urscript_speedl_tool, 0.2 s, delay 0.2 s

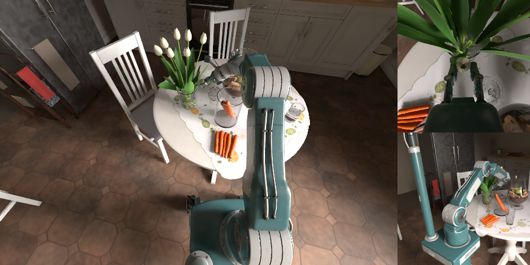R 23 532 679, -73 66 20, 27 0 96, 22. Base. Camera 721, 0 82 57, 100 0 0

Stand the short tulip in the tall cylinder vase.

speedl(in_tool([0.012, 0.000, -0.012, 0.00, 0.00, 0.00]), a=5)
rq_move(181)
set_base([0.000, 0.000, 0.00])
